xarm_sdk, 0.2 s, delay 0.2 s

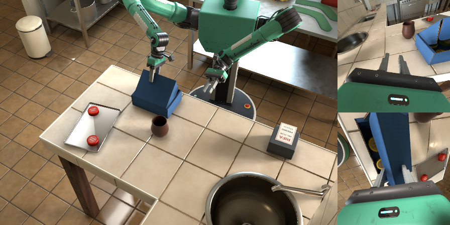R 589 -289 144, 35 -8 -93, 91 -22 36, 46. L 579 -6 119, 91 -25 -33, -36 -86 -35, 27. Base. Camera 1840 201 1404, -62 -21 -75, -29 96 -2
right.set_servo_cartesian([588.7, -289.5, 143.8, 158.8, -0.3, 76.5])
right.set_gripper_position(357)
left.set_servo_cartesian([578.8, -6.1, 119.0, -133.1, -61.4, -66.0])
left.set_gripper_position(210)
base.move(0.0, 0.0, 0.0)

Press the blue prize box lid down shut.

right.set_servo_cartesian([572.7, -284.5, 108.2, 141.7, -0.8, 76.7])
right.set_gripper_position(349)
left.set_servo_cartesian([594.3, 111.7, 109.7, -124.6, -44.8, -79.3])
left.set_gripper_position(233)
base.move(-0.2, 0.1, 0.0)
